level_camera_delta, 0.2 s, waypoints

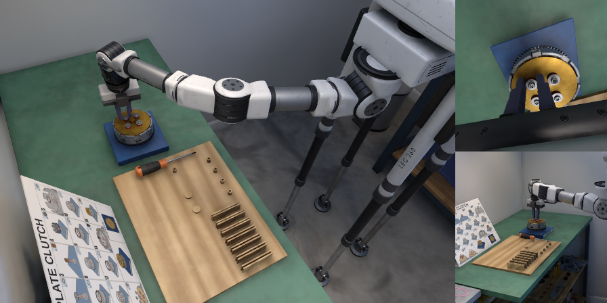R -273 828 792, -1 100 0, 93 1 37, 19. Base. Camera 933, 5 78 62, 100 -7 0

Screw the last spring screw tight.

R500500499500496500481 B500500500
